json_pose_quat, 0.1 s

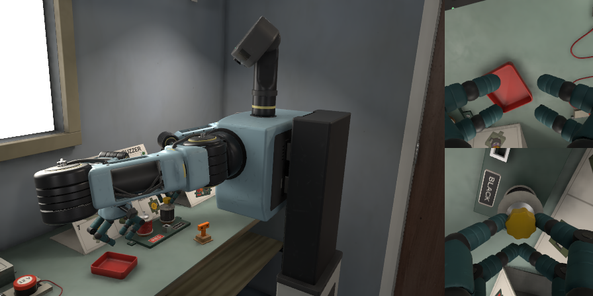R 491 -133 102, 0 0 -100, 94 34 0, 24, tips 19 -17 130, 19 23 131, -19 5 127, -19 -6 126. L 352 242 131, 0 0 -100, 23 97 0, 32, tips 19 24 109, 19 -24 109, -19 -24 110, -19 24 109. Base. Camera -341 834 622, 51 -82 -24, -85 -53 3
{"right": {"position": [0.491, -0.133, 0.102], "rotation": [0.001, -0.572, -0.820, 0.002], "gripper": 0.024, "thumb": [0.019, -0.017, 0.130], "index": [0.019, 0.023, 0.131], "middle": [-0.019, 0.005, 0.127], "ring": [-0.019, -0.006, 0.126]}, "left": {"position": [0.352, 0.242, 0.131], "rotation": [0.000, 0.115, 0.993, 0.002], "gripper": 0.032, "thumb": [0.019, 0.024, 0.109], "index": [0.019, -0.024, 0.109], "middle": [-0.019, -0.024, 0.110], "ring": [-0.019, 0.024, 0.109]}, "base": [0.000, 0.000, 0.000]}

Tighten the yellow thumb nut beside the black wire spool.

{"right": {"position": [0.478, -0.133, 0.103], "rotation": [0.002, -0.821, -0.571, 0.002], "gripper": 0.009, "thumb": [0.019, -0.005, 0.125], "index": [0.019, -0.003, 0.121], "middle": [-0.019, -0.005, 0.121], "ring": [-0.019, 0.005, 0.121]}, "left": {"position": [0.351, 0.242, 0.131], "rotation": [0.001, 0.115, 0.993, 0.003], "ring": [-0.019, 0.025, 0.109]}}
